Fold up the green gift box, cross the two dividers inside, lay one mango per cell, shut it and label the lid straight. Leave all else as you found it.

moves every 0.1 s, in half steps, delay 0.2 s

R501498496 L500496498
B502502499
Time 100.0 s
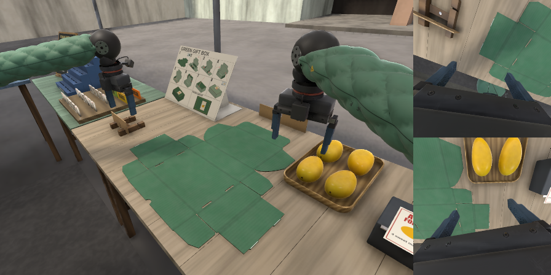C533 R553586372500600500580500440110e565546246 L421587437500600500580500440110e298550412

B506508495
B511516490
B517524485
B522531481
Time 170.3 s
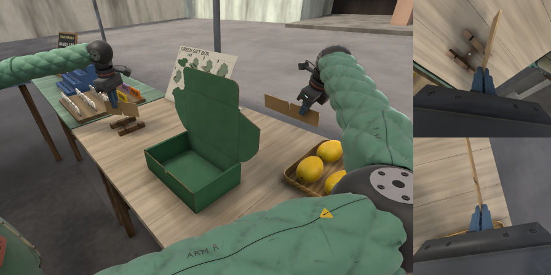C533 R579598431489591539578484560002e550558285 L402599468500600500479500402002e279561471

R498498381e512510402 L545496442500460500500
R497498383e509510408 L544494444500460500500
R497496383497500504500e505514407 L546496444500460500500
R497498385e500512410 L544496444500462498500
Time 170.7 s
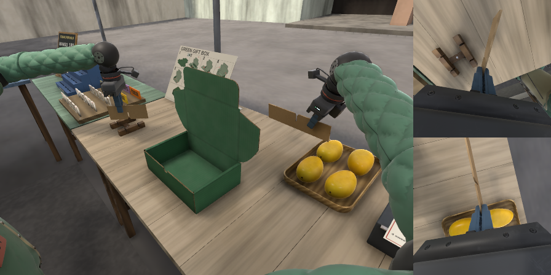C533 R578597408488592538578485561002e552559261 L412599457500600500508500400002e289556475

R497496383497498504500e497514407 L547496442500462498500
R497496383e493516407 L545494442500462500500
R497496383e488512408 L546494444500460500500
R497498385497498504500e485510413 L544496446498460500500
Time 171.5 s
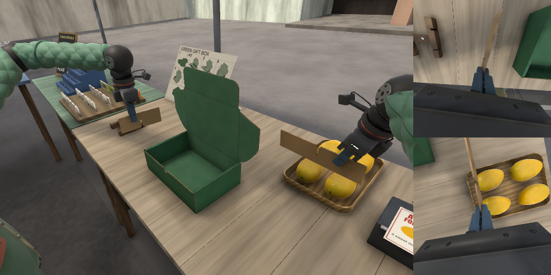C533 R577597360485592536578489562002e547563218 L431598434499600500560500420002e315543479

R435496419e475508434
R419494428e471502433 L495498503
R410496431498498502500
R408498430497498504500
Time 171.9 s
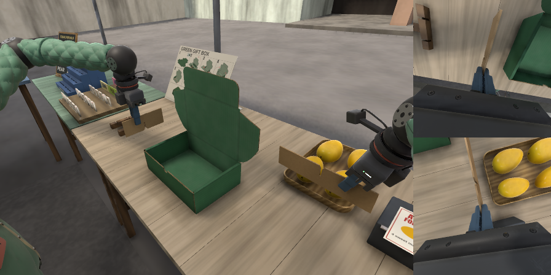C533 R567597342483592535578491562002e540565200 L433598431500600500565500424002e316542479

R408498432
R409498434
R409496447497500504500
R409496465497498504500
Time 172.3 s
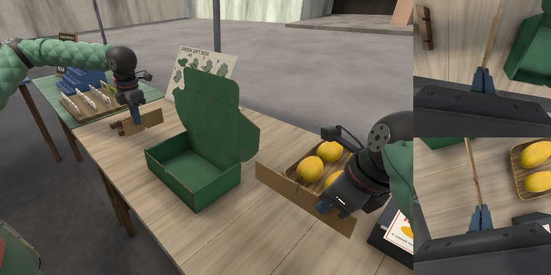C533 R548597327482592534577492563002e532568185 L433598431500600500565500424002e317543480

R416498501497498504500e502492502
R422498533
R424496562498498502500
R425496578500498502500
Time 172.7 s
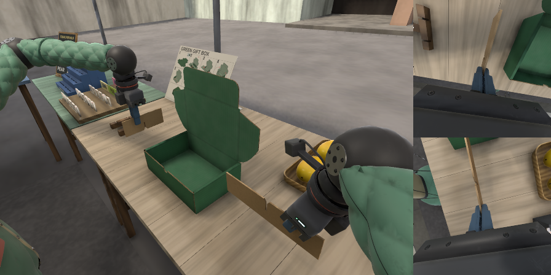C533 R532597322481593532577494563002e529569181 L433598431500600500565500424002e317543480

R425496585499498504500e550474596
R425498585e547474599
R425496585500500502500e544470605
R423496586
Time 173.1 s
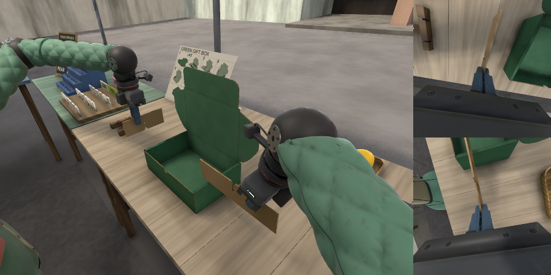C533 R516597339478593530576497564002e540563200 L434598431500600500565500424002e317543480

R425496587500498502500
R425498587
R433498586500500502500e526476622
R440498592500500502500e521474627
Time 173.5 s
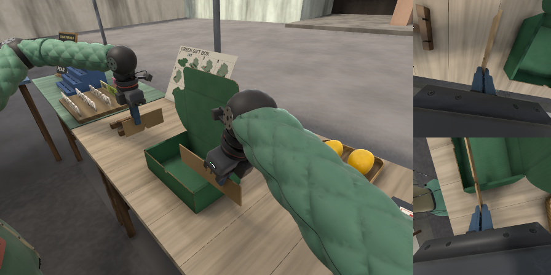C533 R502597355478593530576498565002e546558218 L433598431500600500565500424002e317543479

R453500599
R466504597500498502500
R481502561
R492498521
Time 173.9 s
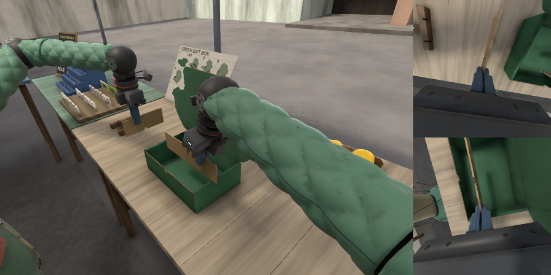C533 R490597375476593529576499565002e551553243 L433598432500600500565500424002e317543479

hold
R499496494
hold
hold
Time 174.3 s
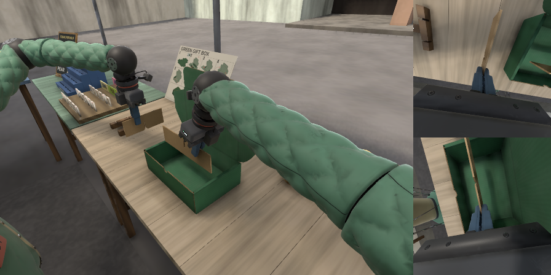C533 R487598383475593528576500566002e551553252 L433598431500600500565500424002e316543479

hold
hold
R507526506500502500500
R512556513e505526515
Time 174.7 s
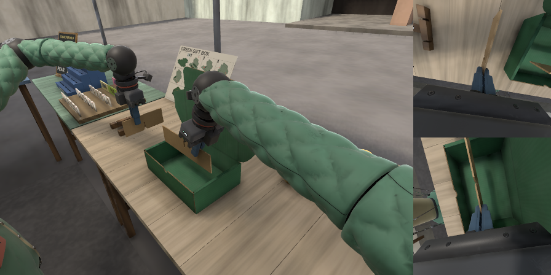C533 R487598383475593528575500566002e551553252 L433598432500600500565500424002e316543479

R508574510e505532515
R504570503
R500558498
R499548496
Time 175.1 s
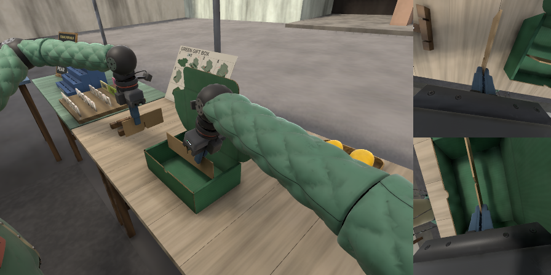C533 R489610385475593528576500565002e552559254 L433598432500600500565500424002e317543479

R498534498
R498522498
R500510498
hold
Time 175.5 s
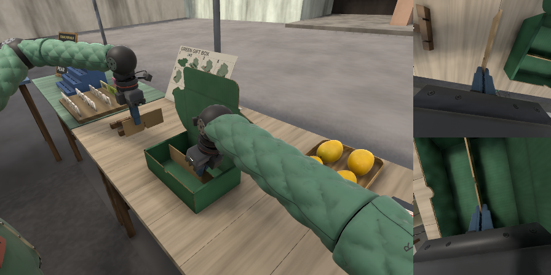C533 R489619385476593528576500565002e553563254 L433598432500600500565500424002e316543479

hold
hold
R498498498500500500514
hold
hold
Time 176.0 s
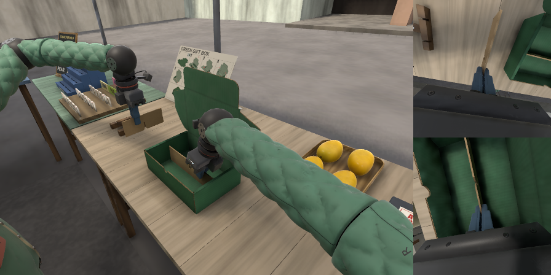C533 R489620385475593529576500565002e553564254 L433598432500600500565500424002e316543479

hold
R500486498
R500470498e499486504
R500456498
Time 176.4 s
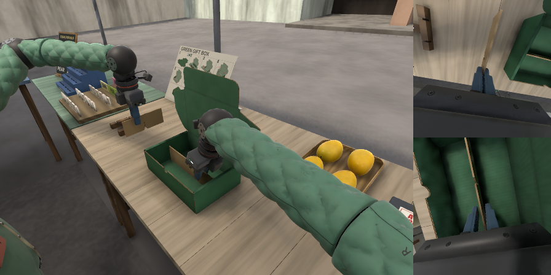C533 R489620385475593529576500565016e553563254 L433598432500600500565500424002e316543479

R498452498
R502446482498508500500
R509432455494520499500
R519438426492530500500e489468434
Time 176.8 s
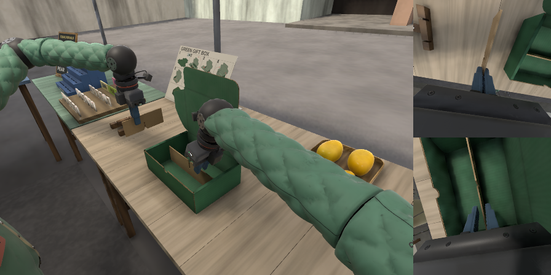C533 R489612385476593529576500565016e552558252 L433598432500600500565500424002e317542480

R531462408490534500500e488480412
R541484400489534502510e486500399 L517496479
R551494400489534502500e482510398 L549496449
R562496405490534500535e478510399 L575498425
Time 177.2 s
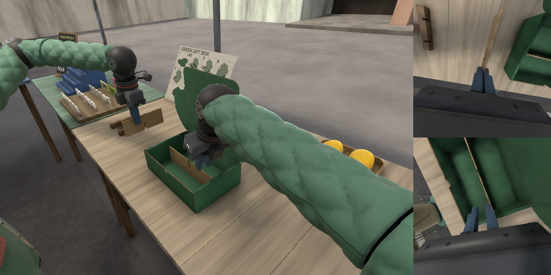C533 R494602369482594528588503547016e549554234 L433598431500600500565500424002e318542480

R569498410490534500500e476516407 L582498419
R576498418490536500540e475516413 L580498416
R580498427490536500540e476516430 L578496416
R582498449490534500539e484514458 L574498419
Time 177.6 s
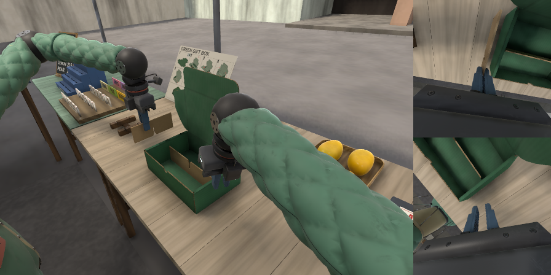C533 R505602352487596525596506526019e545555217 L446598419499600501565501424002e336536479

R586498477488534500500e496506489 L577500422
R591498506488534500500e508494520 L576510426
R594498530490534500500e516490542 L576524430
R593500546490532500500e522490562 L556524446
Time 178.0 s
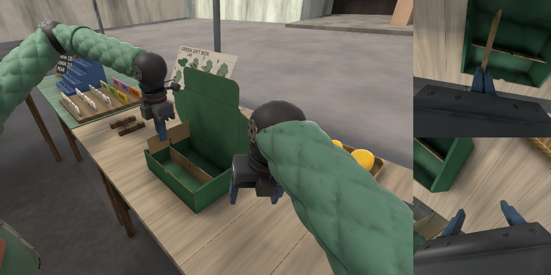C533 R523602341492598521600508500080e541558205 L463598401499600501565501424002e362529475

R588500559490534498500e525486577 L526514473
R575500571490534498500e526482591 L503500496
R565500581490534498500e526482603
R563504589490534498500e524484611
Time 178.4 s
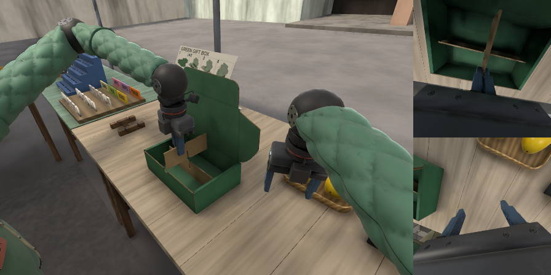C533 R545603351496599514596508472080e546554220 L475603390500600500565501424002e379529470

R561506590492534498500e521486619
R561504592492534498500e516486620
R558506594490532498500e513492627
R556512587490532498500e508498622
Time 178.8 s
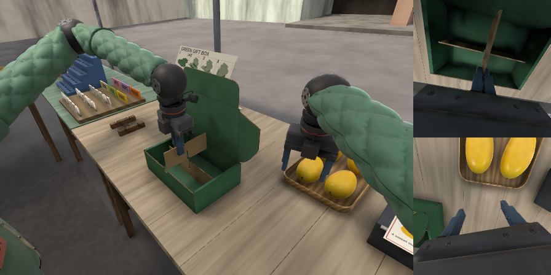C533 R559604369499600507586505449080e550550241 L475602390500600500565500424002e379528470

R556522583492534498500e504504619 L496496499
R543522560494526499500
R518512530
R503500507500502498500
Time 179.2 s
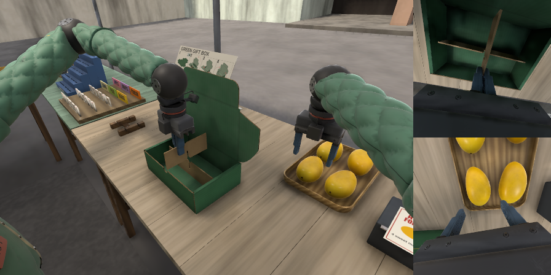C533 R572608386499600501571501430080e551549262 L475602390500600500565500424002e379528470

hold
hold
hold
hold
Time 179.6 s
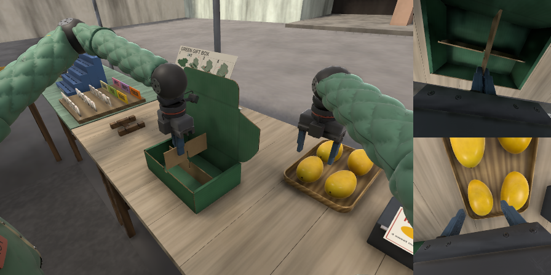C533 R574609388500600500570500428080e551549263 L475602390500600500565500424002e379528470

hold
hold
R496496499
hold
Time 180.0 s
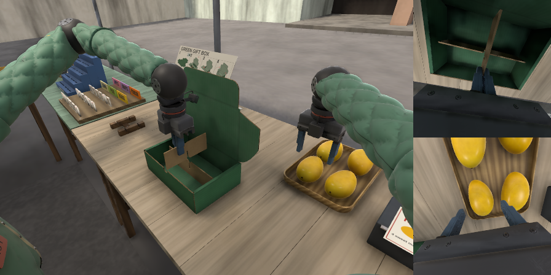C533 R573609388500600500570500428080e551549263 L475602390500600500565500424002e379528470

R493496503 L496498501
L495498503
hold
hold
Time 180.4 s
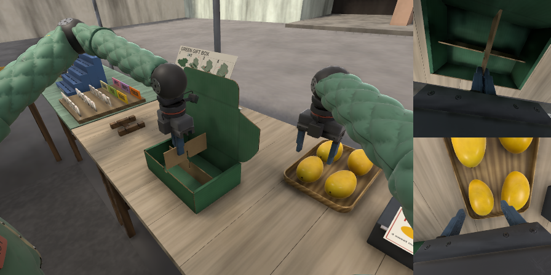C533 R573609388500600500570500428080e551549263 L475603391500600500565500424002e379529470

hold
L500502500
L502506502
L501514504
L500522502
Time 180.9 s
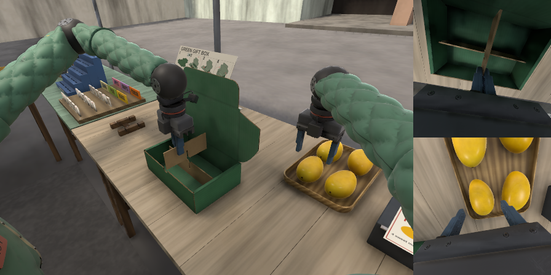C533 R573609388500600500570500428080e551549263 L475603391500600500565500424002e379529470

L498530502
L498534500
L496538499
L496540499e513526505
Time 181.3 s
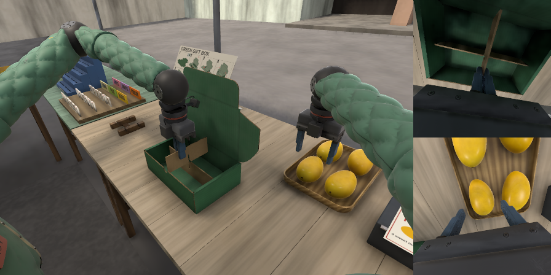C533 R573609388500600500570500428080e551549263 L475608391500600500565500424002e380531471

L496538499e514522503
L498530500
L498524500
L498518500
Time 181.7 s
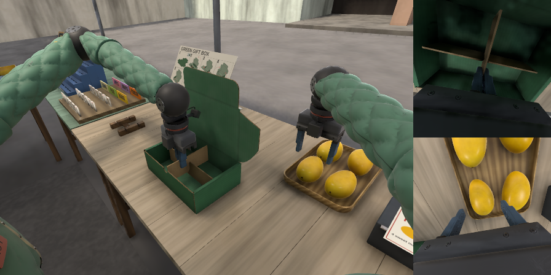C533 R573609388500600500570500428080e551549263 L475617391500600500565500424002e382536472

hold
hold
hold
R498502502500500500495 L496498501500500500514
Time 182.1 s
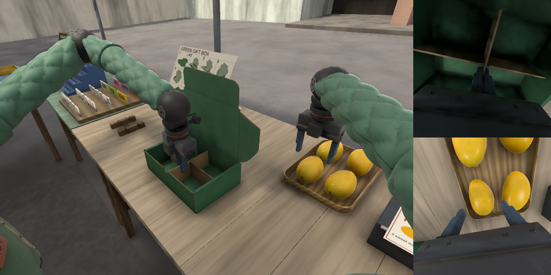C533 R573609388500600500570500428080e551549263 L475620391500600500565500424002e383537472

R499522504
R499544504500498500500
R500548502
R498540502
